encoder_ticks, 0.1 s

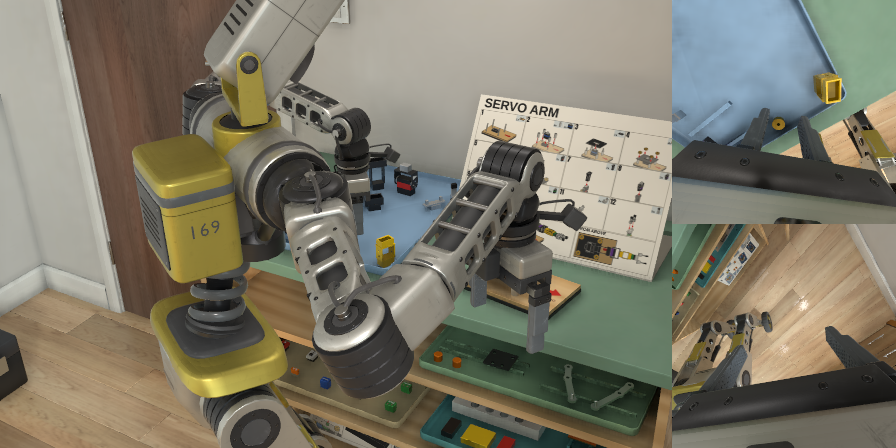R joints 97 110 -74 134 -76 108 -155, 220 -409 249, 0 0 -100, 0 -100 0, 110. L joints 81 63 -99 130 -104 79 50, 323 224 77, 0 0 -100, -31 -95 0, 41. Torso joints 415. Base. Camera -348 -1146 876, 37 81 -46, 89 -44 -6
3156,3301,1205,3568,1187,3278,289,110,2972,2766,918,3524,861,2952,2620,41,415,0,0,2048

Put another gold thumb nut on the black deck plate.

3155,3302,1204,3569,1186,3276,289,110,2971,2783,898,3544,844,2939,2730,41,416,0,0,2048
